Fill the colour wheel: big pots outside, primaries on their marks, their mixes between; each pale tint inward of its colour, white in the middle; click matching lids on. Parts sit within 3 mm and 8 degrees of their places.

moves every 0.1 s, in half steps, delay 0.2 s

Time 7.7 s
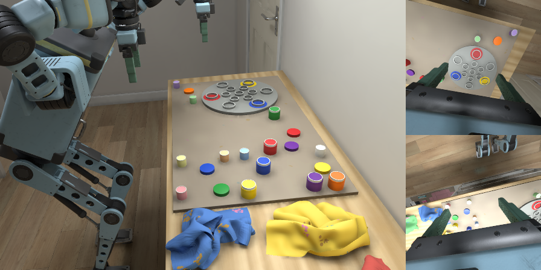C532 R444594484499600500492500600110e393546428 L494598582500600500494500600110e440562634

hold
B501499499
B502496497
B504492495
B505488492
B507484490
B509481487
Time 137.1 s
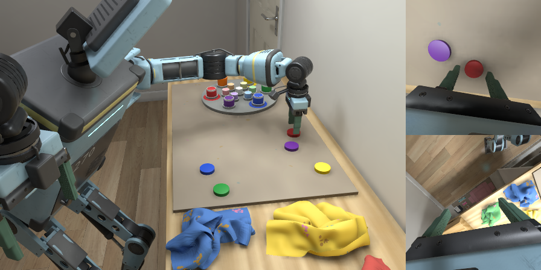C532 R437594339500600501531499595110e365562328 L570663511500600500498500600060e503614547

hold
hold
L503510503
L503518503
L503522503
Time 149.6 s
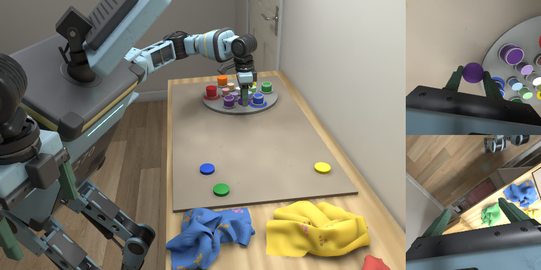C532 R437594339500600501531499595110e365562327 L526650548501600500498500600046e460605591

L465504555
L479510532
L490510515e485504505
L499506504
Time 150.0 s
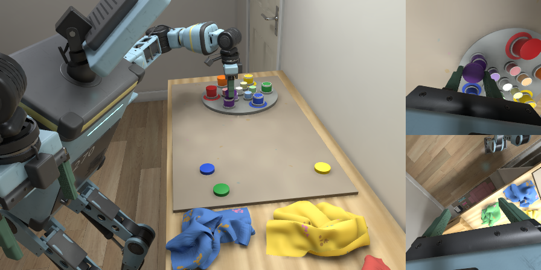C532 R437594339500600501531499595110e365562327 L517649562501600500498500600046e448601595

L502502501
hold
hold
hold
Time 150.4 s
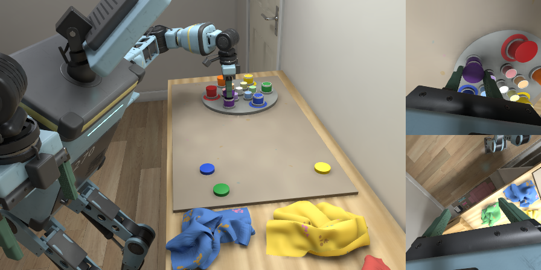C532 R437594339500600501531499595110e365562327 L516651564500600500498500600046e446602596

L500510500
L500520500
L501524503
L501522503
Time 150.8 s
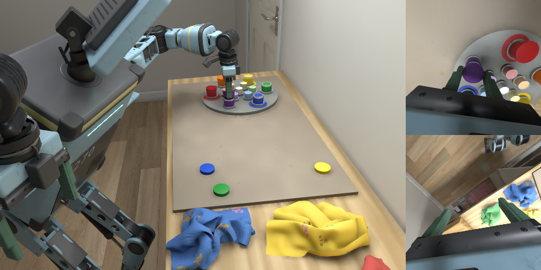C532 R437594339500600501531499595110e365562327 L516653564500600500498500600046e446602596

L500520500
L500518500
L500520500
L500524500
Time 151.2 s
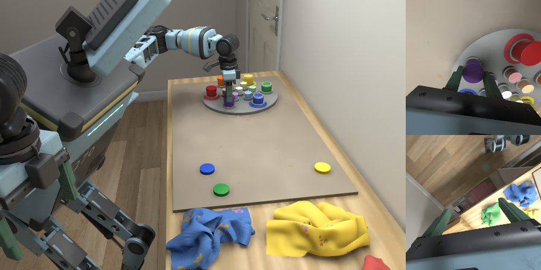C532 R437594339500600501531499595110e365562327 L516656564501600500498500600046e446602596

L500526500
L500522500
L500518500
L500512500
hold
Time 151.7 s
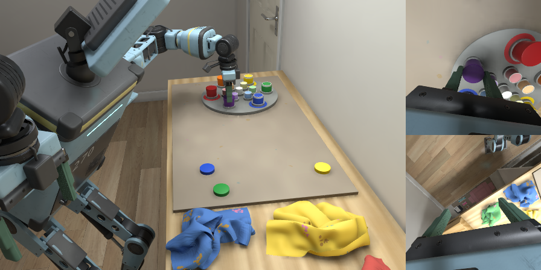C532 R437594339500600501531499595110e365562327 L516656564501600500498500600046e446602596

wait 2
L500506500499500502514
L500500500
hold
L500494500
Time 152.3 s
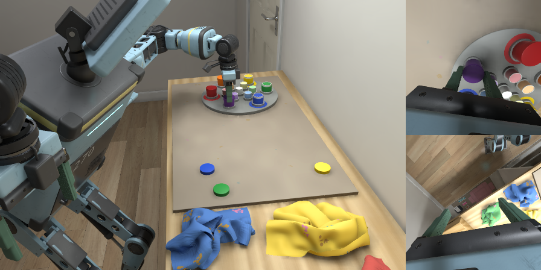C532 R437594339500600501531499595110e365562327 L516656564501600500498500600052e446602596

L499482497
L498466488
L491456462
L486456432
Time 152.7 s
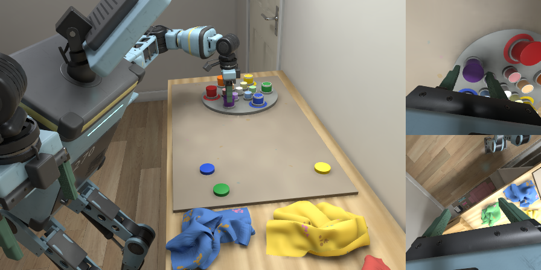C532 R437594339500600501531499595110e365562327 L516654564500600500498500600060e446602596

L480474410
L477498401
L476512398499500502500
L476514398
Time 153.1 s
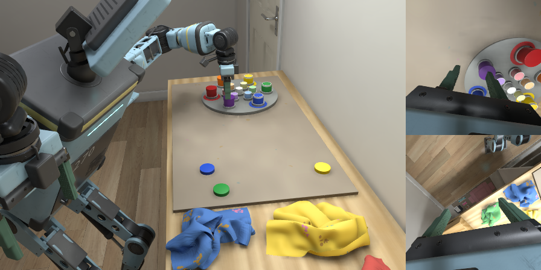C532 R437594339500600501531499595110e365562327 L513647551501600500498500600060e450602595

L476514398
L476516398
L476516398e571518461
L478516399e575514452
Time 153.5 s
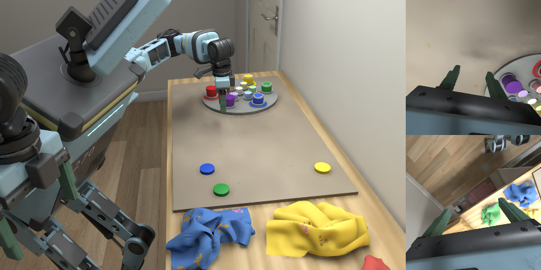C532 R437594339500600501531499595110e365562327 L507650526500600500497500600060e466607588

L478514399
L476516398
L476516398
L476516398e574518417
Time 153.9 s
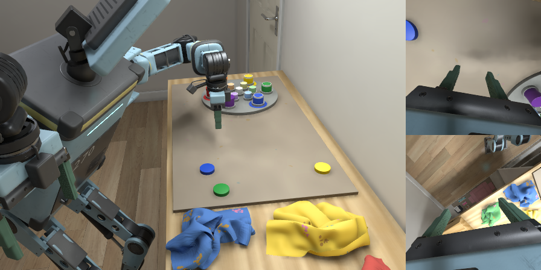C532 R437594339500600501531499595110e365561327 L503653507500600500497500600060e479609579

L476516398
L477514401
L477518405
L478522414
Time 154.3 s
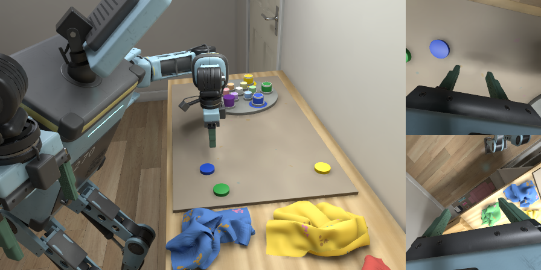C532 R437594339500600501531499595110e365562327 L497656485500600500497500600060e495614560

L485522436
L490520460
L495516481
L498510493
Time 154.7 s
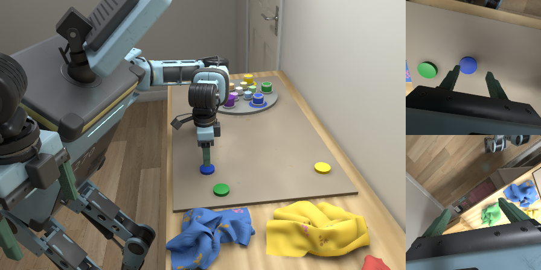C532 R437594339500600501531499595110e365562328 L493661465500600500497500600060e505619540

hold
hold
hold
L502510501
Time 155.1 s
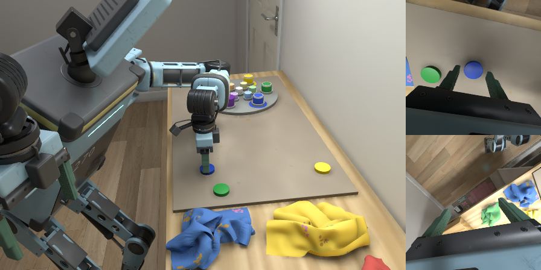C532 R437594339500600501531499595110e365562328 L492663464500600499497501600060e505620539

L506520502502502501500
L506524502e497504501
L503522499
L500514500
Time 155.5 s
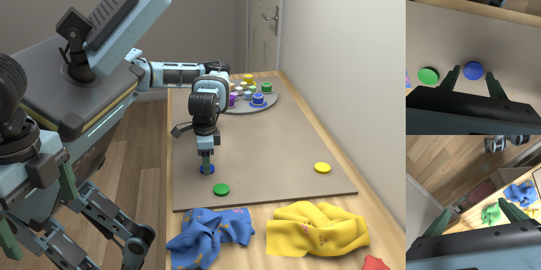C532 R437594339500600501531499595110e365562327 L493666464499600500498500600060e504621539

L500506500
hold
L500500500
hold
hold
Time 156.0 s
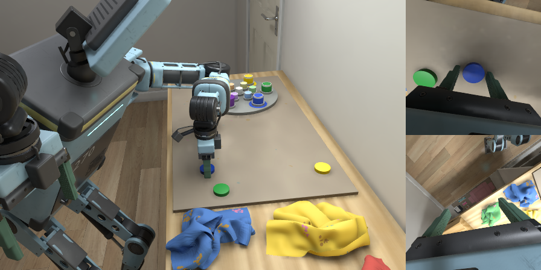C532 R437594339500600501531499595110e365562327 L493668464499600500498500600060e504622539

L500500500500500500460
L500500500500500500460
L500500500500500500460
L500500500500500500490
L501492503500500500490
L502476505500500500490
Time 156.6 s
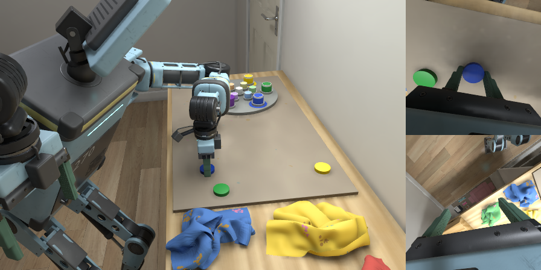C532 R437594339500600501531499595110e365562327 L493668464499600500498500600046e504622540

L513462522
L527454552
L539460576
L545472589
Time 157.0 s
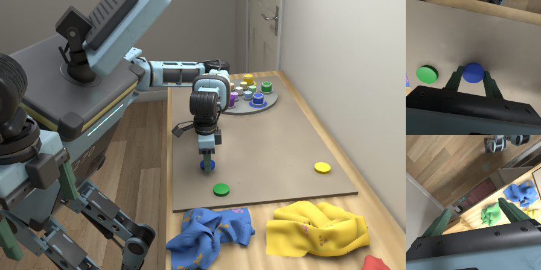C532 R437594339500600501531499595110e365562327 L495662467500600500498500600046e503618545

L546484591
L548490592500498500500
L548490592e446480576
L547490594e448478566
